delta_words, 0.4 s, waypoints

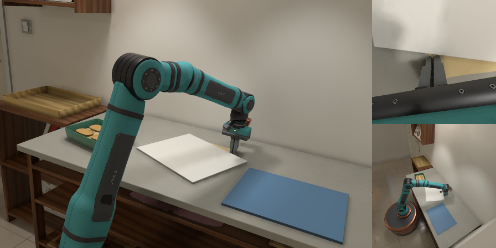R 241 586 1340, -4 100 3, -89 -5 45, 3. Camera 600, 2 33 94, 100 -7 0

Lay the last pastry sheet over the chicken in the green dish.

R right 32 up 78 away 34 tipnear 1 tipright 2 close 3
